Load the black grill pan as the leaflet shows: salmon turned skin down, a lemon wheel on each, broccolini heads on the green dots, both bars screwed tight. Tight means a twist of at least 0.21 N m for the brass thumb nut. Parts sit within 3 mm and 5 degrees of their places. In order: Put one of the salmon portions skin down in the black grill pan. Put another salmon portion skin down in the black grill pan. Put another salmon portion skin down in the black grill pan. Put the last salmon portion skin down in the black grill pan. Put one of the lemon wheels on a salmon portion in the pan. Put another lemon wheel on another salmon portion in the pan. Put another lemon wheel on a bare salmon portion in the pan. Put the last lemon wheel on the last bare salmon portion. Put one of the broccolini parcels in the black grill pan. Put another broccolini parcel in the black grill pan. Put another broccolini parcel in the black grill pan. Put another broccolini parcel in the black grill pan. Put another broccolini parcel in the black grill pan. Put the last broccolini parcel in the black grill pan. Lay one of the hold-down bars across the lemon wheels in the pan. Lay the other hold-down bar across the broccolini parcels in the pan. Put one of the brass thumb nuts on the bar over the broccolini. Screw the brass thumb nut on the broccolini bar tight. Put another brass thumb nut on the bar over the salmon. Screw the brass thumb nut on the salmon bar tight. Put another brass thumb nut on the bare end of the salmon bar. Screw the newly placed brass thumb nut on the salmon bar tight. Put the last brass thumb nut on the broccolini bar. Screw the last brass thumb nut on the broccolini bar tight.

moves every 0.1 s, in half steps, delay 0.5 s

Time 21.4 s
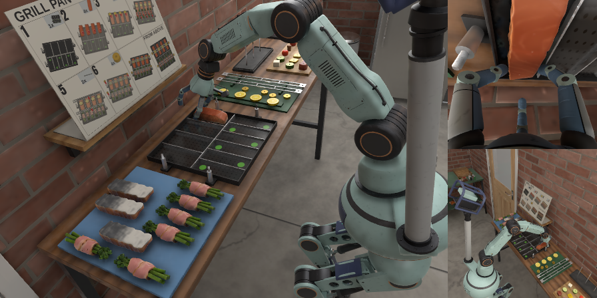C538 R457665522463593507428476435078t500462645i531523651m445532646e539569465

Rt500499500i498497503
Rt500495499i496496503
Ri496497502
Rt500498499i497499500
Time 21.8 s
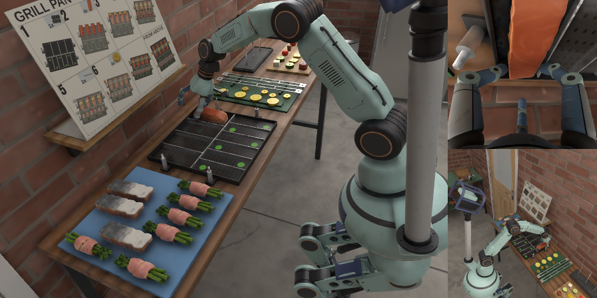C538 R457665522463593507428476435076t500466647i534523649m445532646e539569465

R500498500t500501500i500502498
R502488499i502503498
R504476498i503502498
R503462494t500499501i504501498
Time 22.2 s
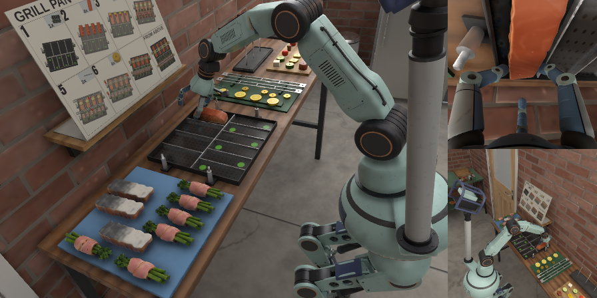C538 R457665522463593507428476435074t500464646i530519652m445532646e539569465

R503454485i504500497
R498456462501500502500i504500497
R490464438504500503500t500499500i503500498
R481476408505500504500
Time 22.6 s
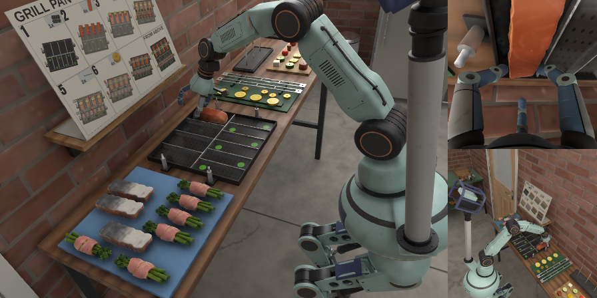C538 R458662521463593507428476435075t500465646i530521650m445532646e540568465

R476486391505502504500
R471490382503502505500
R469492378503502505500
R469492378502504504500
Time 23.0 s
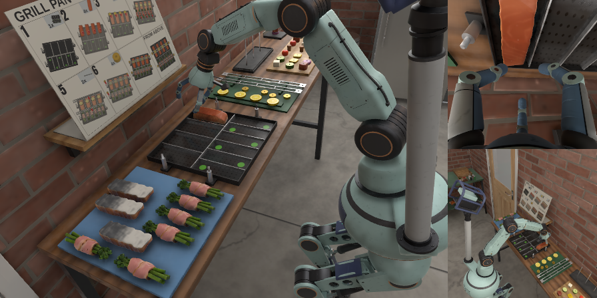C538 R457653514462592508428476434078t500463647i534521647m445532646e544562458

R468492379502504504500
R468494379502502504500
R468494379502502504500
R467494382503502505500
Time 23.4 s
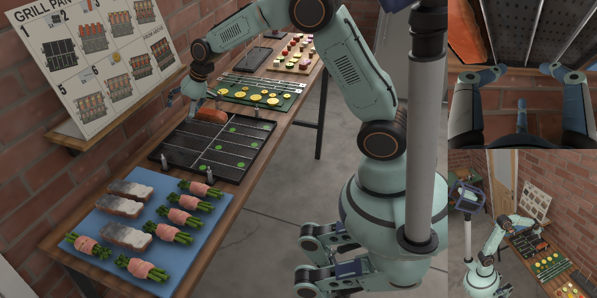C538 R451651489458590512428476435079t500463647i535521647m445532646e547556447

R463496379503504505500
R462500382503504505500
R463500384503504505500
R462500382503504505500
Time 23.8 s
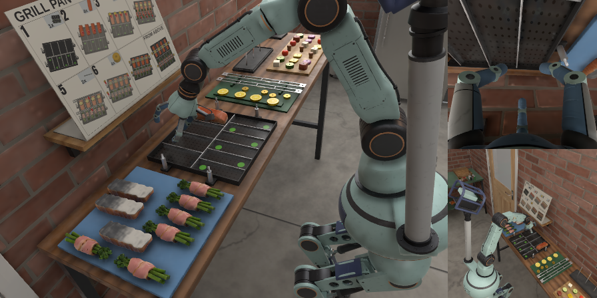C538 R444649463456589515428475436079t500463647i535521647m445532646e548555439

R461500380503504505500
R461504383503502505500
R462504389503502505500
R465506403501502506500
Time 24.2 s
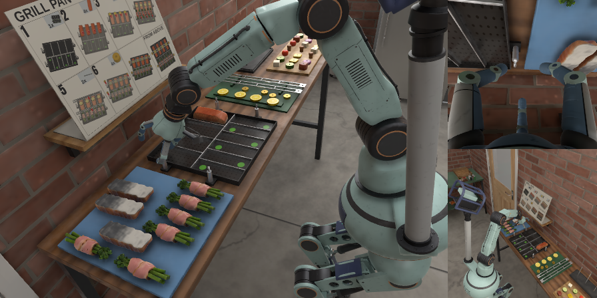C538 R436649437454587518427474437079t500463647i535521647m445532646e543557431

R470508423500502504500
R477510449501502502500
R485508472501502502500
R493504486
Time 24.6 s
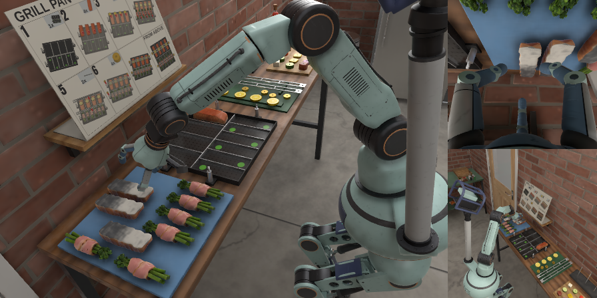C538 R428649414451585521427474438079t500463647i535521647m445532646e537561424

hold
hold
hold
R497508504500498500500
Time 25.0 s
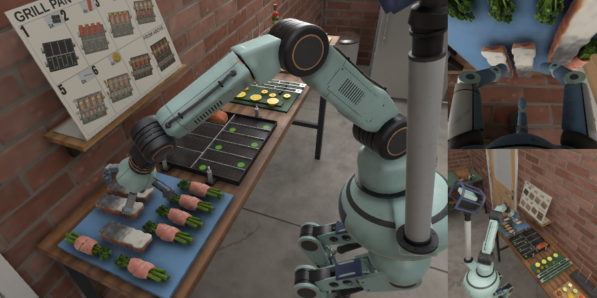C538 R422651399450583523426473439079t500463647i535521647m445532646e529569415

R497518506
R493532508500498500500
R491542509
R490542507500498500500
R491538505
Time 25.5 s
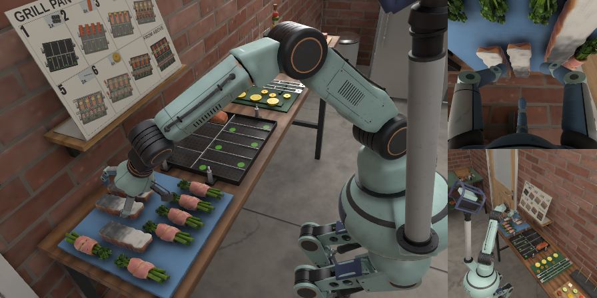C538 R422651398450583523426472439079t500463647i535521647m445532646e529569414

R495528503
R496520502
R498510501t500499500i501500499
R498504501i502499499
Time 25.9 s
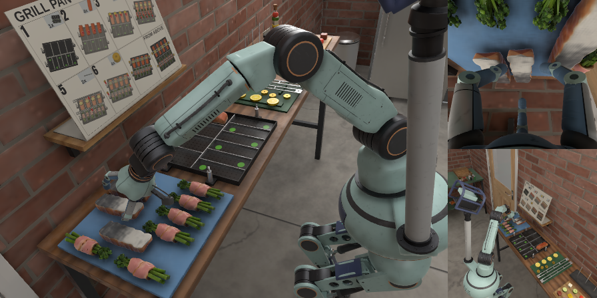C538 R420658400449583523427472438078t500463647i535521647m445532646e526572415

Ri503500499
hold
Rt500506500i492495500
Rt500512500i491495503
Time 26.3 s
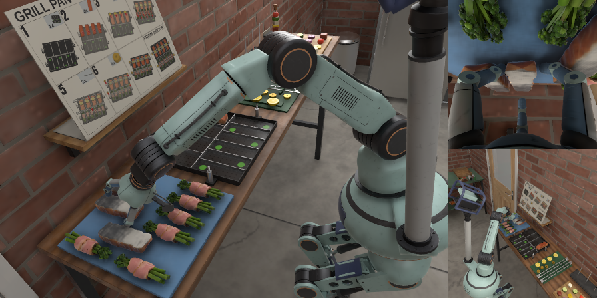C538 R419664400449583522427473437078t500463647i535521647m445532646e524574414

Rt500510500
Rt500504500
Rt500500499i497498500
Rt500499498
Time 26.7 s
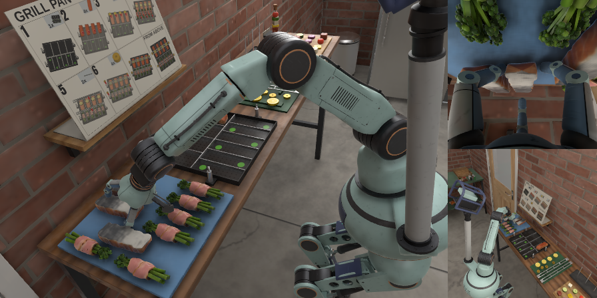C538 R419664401449583522427472437078t500463647i536519646m445532646e524574414

Rt500498498
Rt500498498
Rt500498499
Rt500500501
Rt500502502
